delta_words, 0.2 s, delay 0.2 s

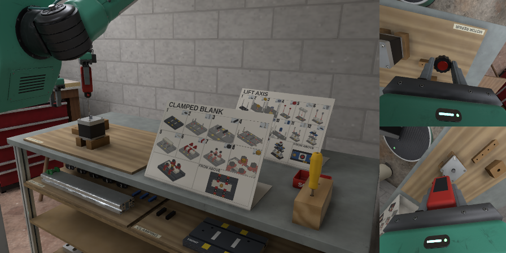R -443 173 1313, -1 100 -1, -38 1 92, 42. L -643 295 1435, 0 100 1, -84 0 54, 39. Base. Camera 490, 0 28 96, 100 0 0

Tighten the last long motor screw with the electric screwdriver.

R left 1 down 10 close 13 L right 0 close 19 B500500500
